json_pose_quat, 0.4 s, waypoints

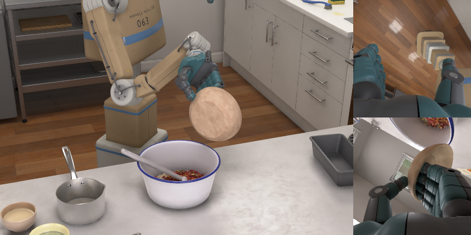R 571 -513 289, 41 -85 -32, 70 52 -50, 14, tips 0 -21 178, 43 19 183, 14 19 183, -14 19 183, -43 19 183. L 282 338 395, 0 0 -100, 0 -100 0, 156, tips 0 97 180, 43 -93 183, 14 -93 183, -14 -93 183, -43 -93 183. Camera 1281 -2058 1058, -41 80 -44, 89 45 -1
{"right": {"position": [0.571, -0.513, 0.289], "rotation": [0.388, 0.231, 0.780, -0.433], "gripper": 0.014, "thumb": [0.000, -0.021, 0.178], "index": [0.043, 0.019, 0.183], "middle": [0.014, 0.019, 0.183], "ring": [-0.014, 0.019, 0.183], "little": [-0.043, 0.019, 0.183]}, "left": {"position": [0.282, 0.338, 0.395], "rotation": [0.002, -1.000, 0.000, 0.001], "gripper": 0.156, "thumb": [0.000, 0.097, 0.180], "index": [0.043, -0.093, 0.183], "middle": [0.014, -0.093, 0.183], "ring": [-0.014, -0.093, 0.183], "little": [-0.043, -0.093, 0.183]}}

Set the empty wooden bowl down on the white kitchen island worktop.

{"right": {"position": [0.597, -0.467, 0.256], "rotation": [0.374, 0.337, 0.837, -0.216], "gripper": 0.001, "thumb": [0.000, -0.004, 0.172], "index": [0.043, 0.012, 0.181], "middle": [0.014, 0.012, 0.181], "ring": [-0.014, 0.012, 0.181], "little": [-0.043, 0.011, 0.180]}, "left": {"rotation": [0.003, -1.000, 0.000, 0.001]}}
